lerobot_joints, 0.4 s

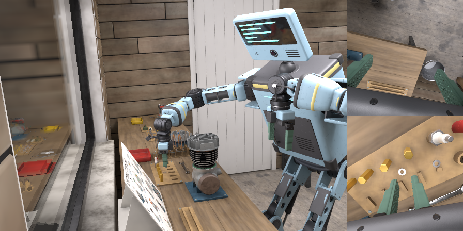R joints 100 59 -90 85 82 -76 -118, 528 -419 59, -1 -1 -100, -58 -81 1, 23. L joints 125 51 -79 126 105 -100 57, 389 205 302, 0 -1 -100, 34 94 -1, 110. Torso joints 405. Base. Camera 1253 959 672, -49 -84 -23, -86 51 -6
{"right_j1.pos": 100.0, "right_j2.pos": 59.4, "right_j3.pos": -89.8, "right_j4.pos": 84.9, "right_j5.pos": 82.4, "right_j6.pos": -75.6, "right_j7.pos": -118.1, "right_grip.pos": 21, "left_j1.pos": 124.9, "left_j2.pos": 51.1, "left_j3.pos": -79.0, "left_j4.pos": 125.9, "left_j5.pos": 104.8, "left_j6.pos": -100.2, "left_j7.pos": 57.0, "left_grip.pos": 100, "t1.pos": 404.7, "forward.pos": 0.0, "left.pos": 0.0, "turn_left.pos": 0.0}

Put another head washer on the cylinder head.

{"right_j1.pos": 97.0, "right_j2.pos": 56.7, "right_j3.pos": -90.0, "right_j4.pos": 80.7, "right_j5.pos": 81.5, "right_j6.pos": -72.4, "right_j7.pos": -119.7, "right_grip.pos": 21, "left_j1.pos": 124.9, "left_j2.pos": 51.2, "left_j3.pos": -79.0, "left_j4.pos": 125.9, "left_j5.pos": 104.8, "left_j6.pos": -100.2, "left_j7.pos": 57.0, "left_grip.pos": 100, "t1.pos": 404.7, "forward.pos": -0.3, "left.pos": -0.1, "turn_left.pos": 0.0}
